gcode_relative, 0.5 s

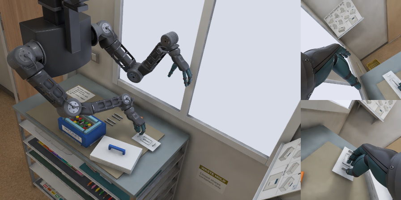R 422 209 58, 14 1 -99, 99 1 14, 17, tips 15 31 124, 24 63 125, 6 63 125, -10 40 66. L 547 342 446, 0 0 -100, -100 0 0, 96, tips 15 12 123, 21 -106 124, 4 -106 125, -13 -107 122. Base. Camera 1176 -808 1270, -45 66 -60, 77 63 11

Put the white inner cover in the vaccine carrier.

T1 G91 G1 X-0.1 Y0.3 Z-18.0 A0.0 B0.0 C0.0 S1.3
T1 M100 (thumb) 0.2 6.9 0.2
T1 M100 (index) -0.1 -10.1 0.0
T1 M100 (middle) 0.0 -9.1 0.1
